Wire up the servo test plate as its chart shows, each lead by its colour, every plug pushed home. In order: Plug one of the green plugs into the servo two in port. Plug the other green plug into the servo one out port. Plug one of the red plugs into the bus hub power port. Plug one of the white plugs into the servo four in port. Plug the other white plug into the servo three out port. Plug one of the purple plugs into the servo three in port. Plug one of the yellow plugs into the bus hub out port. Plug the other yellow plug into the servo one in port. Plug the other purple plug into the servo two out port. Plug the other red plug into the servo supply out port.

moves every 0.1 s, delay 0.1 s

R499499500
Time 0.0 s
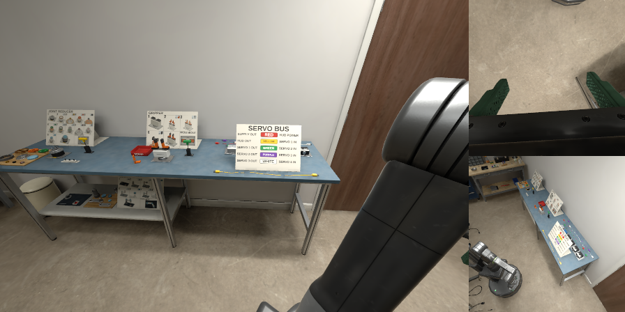C529 R636610322500600500419500559110e557514290

R499497500
R499491500e500492500
R499484499e500483500
R499477499e500479500
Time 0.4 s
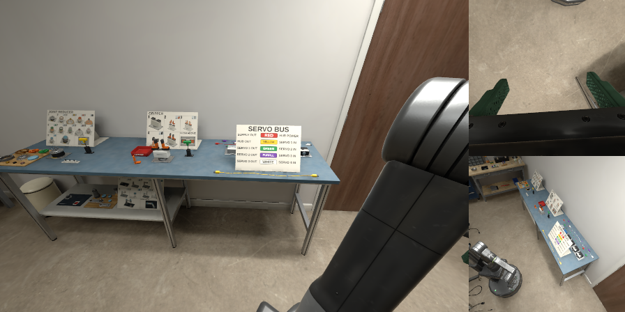C529 R635610322500600500419500559110e557515290

R499475500e499479499
R499476500e499479499
R499478500e499479500
R499479500e500480500
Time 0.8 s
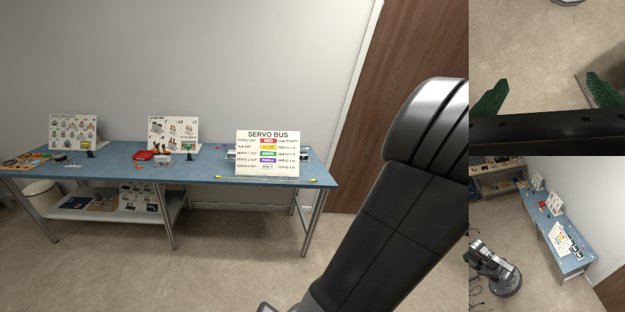C529 R635609322500600500419500559110e557515290

R500480500e500480500
R500481499e501480500
R499482499e501480500
R499486500e502481501
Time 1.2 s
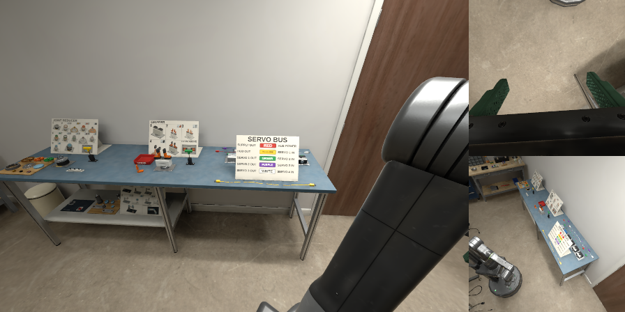C529 R636609322500600500419500559110e557514290

R499493500e502489501
hold
hold
hold
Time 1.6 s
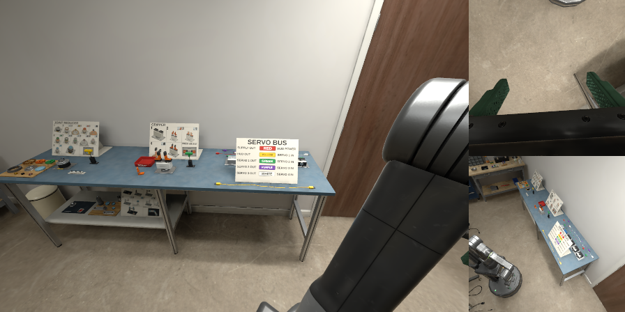C529 R636611322500600500419500559110e558514290

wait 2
B503500501
B509500504
B516500508
B522500511
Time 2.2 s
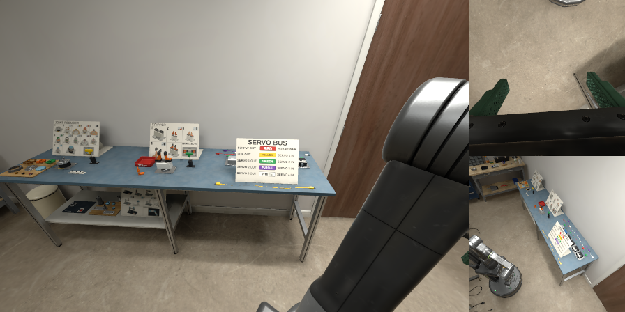C529 R636610322500600500419500559110e558514291

B529500514
B535500517
B540500520
B545500522
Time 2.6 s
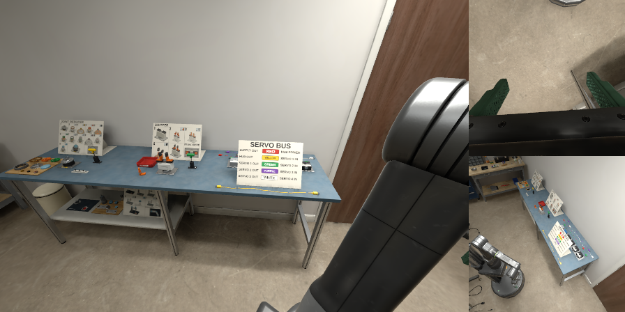C529 R636610322500600500419500559110e558514291

B551500525
B556501527
B559501529
B562501531
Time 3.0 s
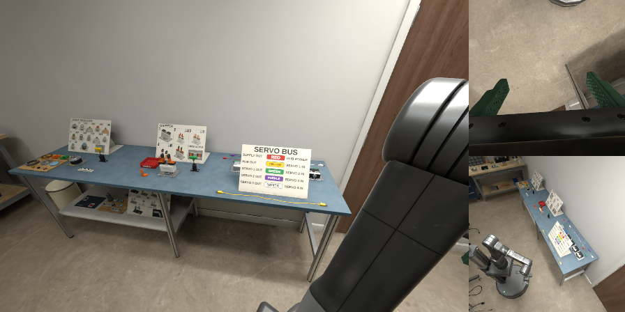C529 R636610322500600500419500559110e558514291

B566501532
B568501533
B570501534
B571501535
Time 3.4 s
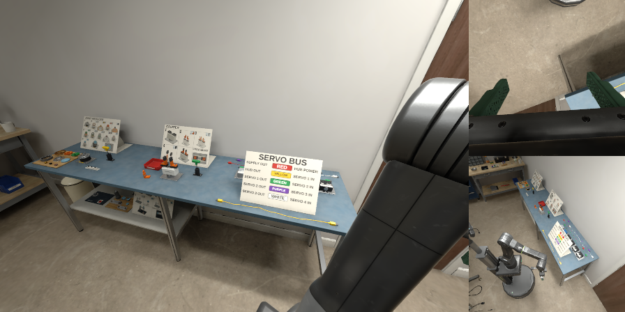C529 R636610322500600500419500559110e557514290

B571501535
B570502534
B570502534
B568501534
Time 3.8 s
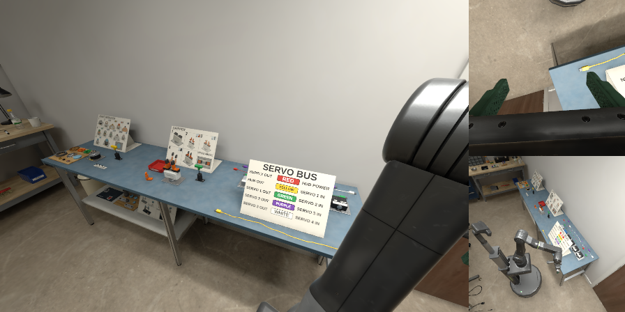C529 R635610322500600500419500559110e557514290

B566501532
B563501531
B560501530
B556500528
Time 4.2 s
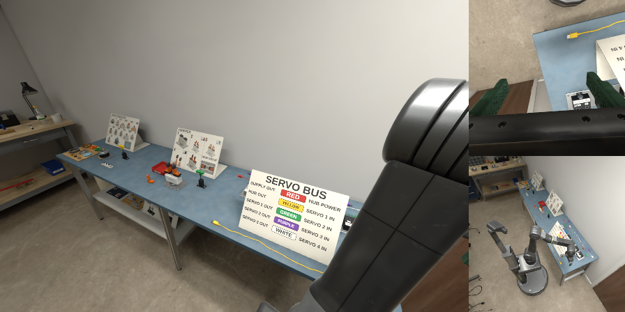C529 R635611322500600500419500559110e557514290

B552500525
B547500523
B542501520
B536500517
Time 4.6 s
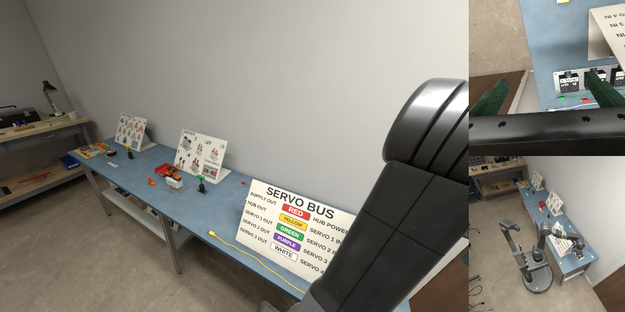C529 R635611322500600500419500559110e557514290

B530500515
B524500512
B517500508
B510500505
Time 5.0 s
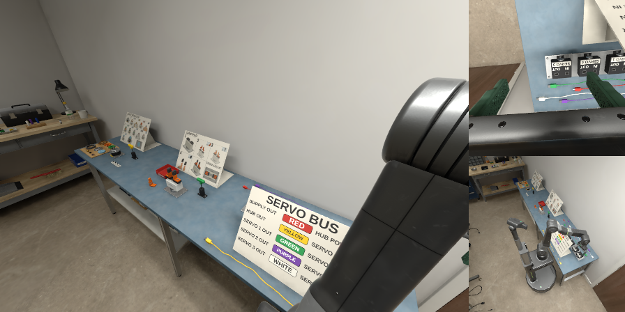C529 R635610322500600500419500559110e557514290

B504500502
hold
hold
hold
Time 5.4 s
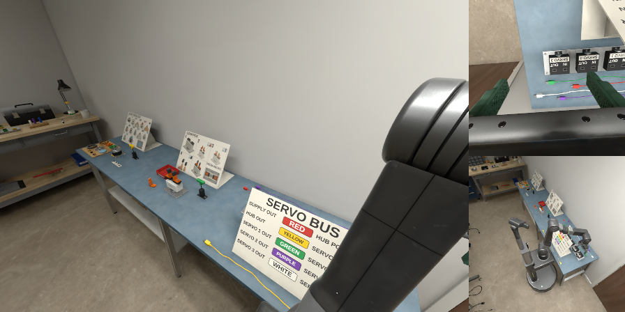C529 R635610322500600500419500559110e557514290

hold
R495502506500500500460
R489505514500500501460
R481510526499500501460
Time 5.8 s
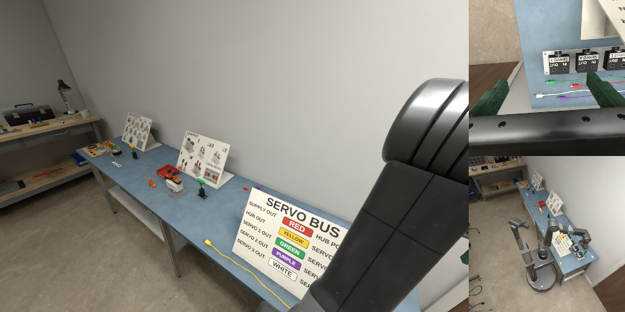C529 R635611323500600500419500559110e557514291

R474515536499500501500
R469517543499500501500
R466518544499500502460
R465518544500500501460
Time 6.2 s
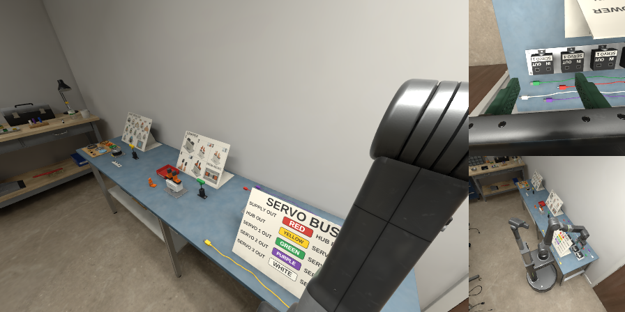C529 R623618340498600497419500559059e556515298

R463517543500500500479
R461516542
R460516541
R460515540501501499500
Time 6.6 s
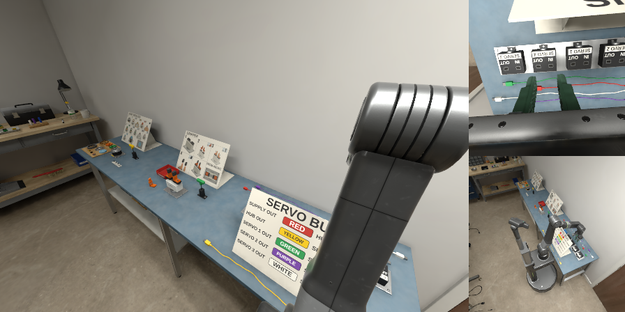C529 R607626360498600496419500559028e553517308

R459514539502501499500
R461513536502500499500
R465511531502500499500
R474508521502501500500
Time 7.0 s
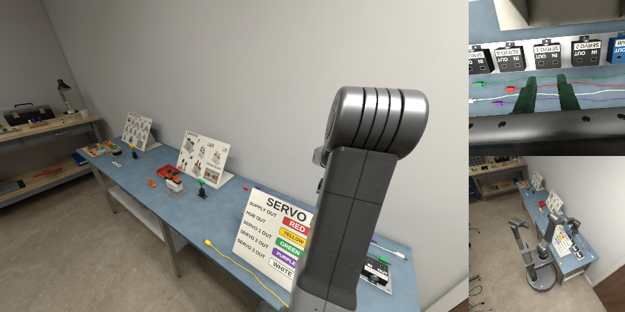C529 R591632375500600497419501559028e550519314

R484504512502501500500
R493501505502500500500
hold
hold
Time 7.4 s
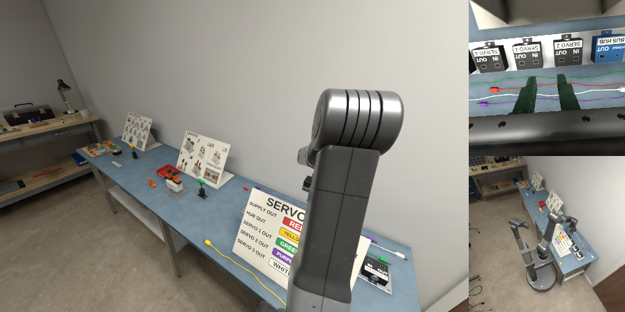C529 R583634382500600499420501560028e547520317

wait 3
R500499498
hold
R500499499
hold
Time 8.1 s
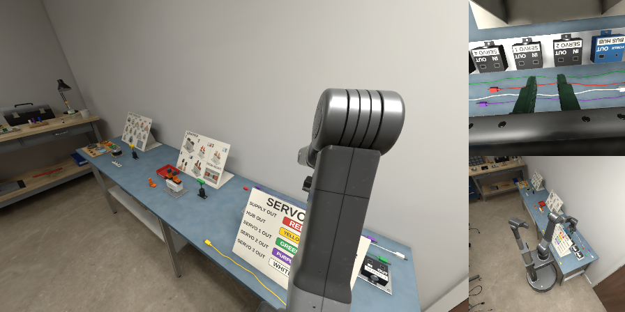C529 R584634381500600500420500560028e547520317

R500499499
R504501498499498499503
R510504496497495498500
R522511493493490496500
R536518490488483493500
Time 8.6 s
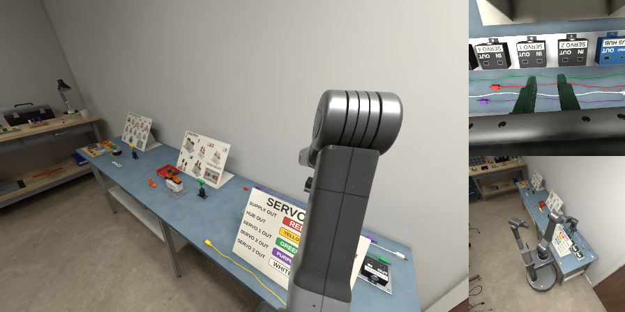C529 R587635381502600496416504555028e548520319

R546522489484478492500
R551524488482476492500
R552524486481475493500
R552524486480475495500
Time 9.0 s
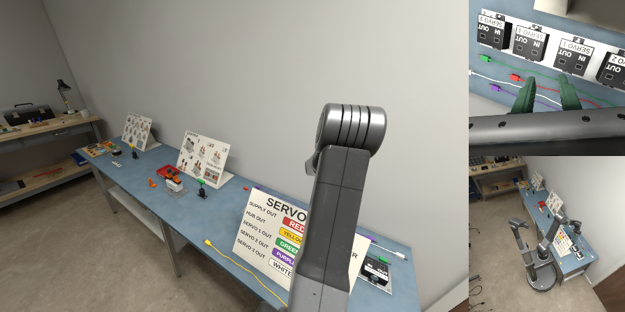C529 R610647375520594473404525515031e559531334

R552524486479475496500
R553524486478475497500
R552524486477475498500
R551525486477476500500
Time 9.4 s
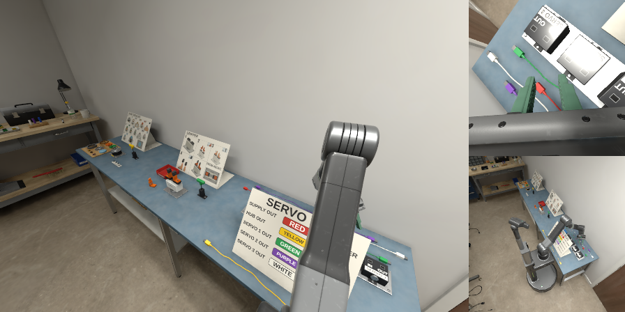C529 R631657370534583456407526476031e568542343

R546524485476477501500
R538523485477479502500
R526519487481484503500
R514513490487490502500
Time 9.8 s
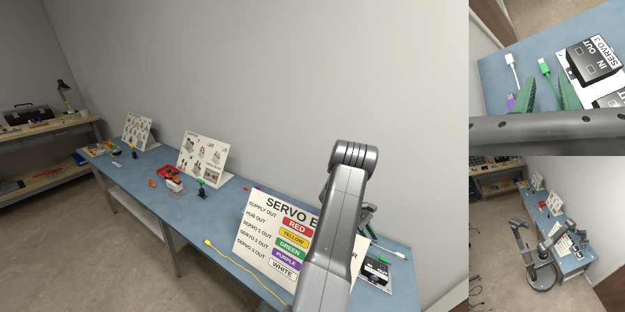C529 R649667363548566443420508441031e580558351

R506506494493494501500
hold
R500500499
hold
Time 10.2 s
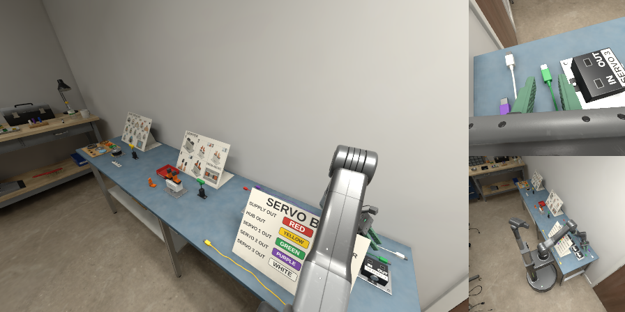C529 R652670361551562441424500435031e583563353

hold
R505508494499501500500
R511517488499502500500
R513519487500502500500
R510516488500502499500
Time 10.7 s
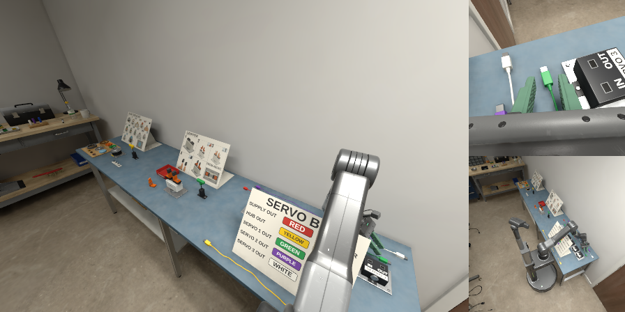C529 R655675358550561439423499436031e586567354

R507514490500502499500
R505511492
R504507494
R502505496
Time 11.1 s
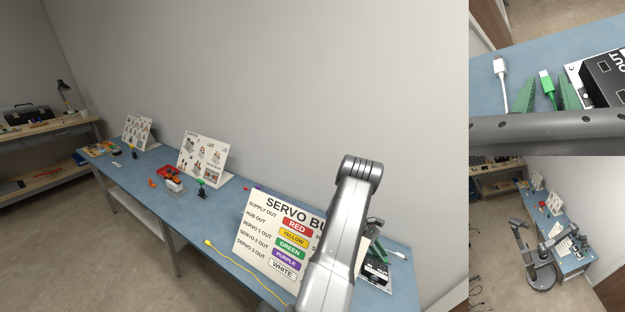C529 R659681354549561438422500438031e591572354

hold
hold
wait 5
R499499500500500500469
hold
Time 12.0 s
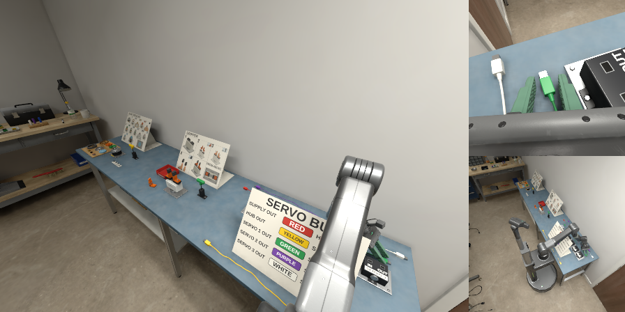C529 R659682354549561438422500438031e592573354

hold
hold
hold
hold
hold
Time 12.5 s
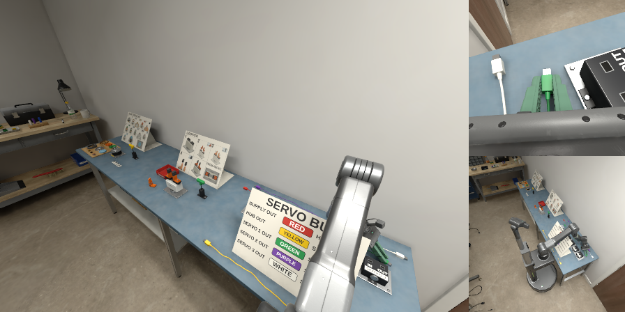C529 R659682354549561438422500438015e591573354

hold
R498494500
R495487502500500501500
R487473507497498508500
R478461512494495515500
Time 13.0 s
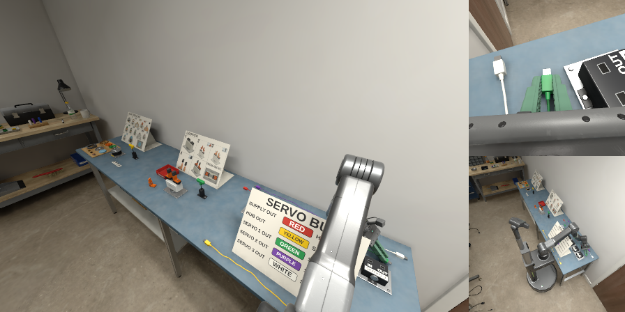C529 R658679355549561438422500438015e590570353

R469458518494493520500
R462462522494491522500
R458467525496488524500
R455471527497486526500
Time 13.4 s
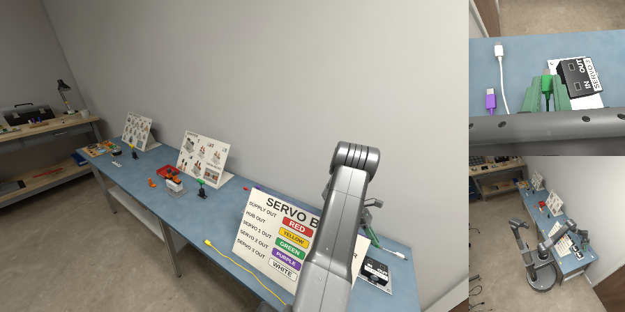C529 R645663362538568437433473431015e580558352

R452476528498485527500
R449482529499483528500
R447488530500481529500
R446494530501479530500
